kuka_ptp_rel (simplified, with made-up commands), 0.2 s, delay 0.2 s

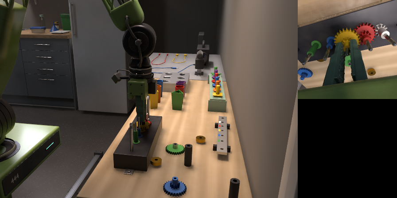R joints -8 17 137 0 26 8, 545 66 77, 0 0 -100, 1 100 0, 12. Torso joints 544. Base. Camera 718 -699 426, -18 93 -33, 98 19 0

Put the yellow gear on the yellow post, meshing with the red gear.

GRIP(26.9)
